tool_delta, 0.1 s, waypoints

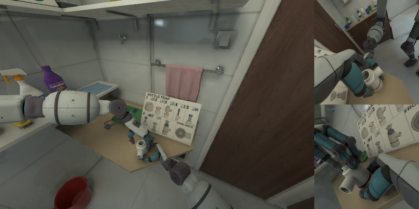R -88 634 377, -95 31 10, 11 0 99, 58, tips 23 18 153, 31 96 155, 7 97 155. L -98 538 376, -2 100 -1, -97 -1 23, 70, tips 22 -13 153, 34 -103 155, 9 -103 155. Base. Camera 660, 0 57 82, 100 0 0

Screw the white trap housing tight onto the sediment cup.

R495501500499499501486t498537491i499477495m500488497 L500498499503499442500t500500500i500499500 B500500500
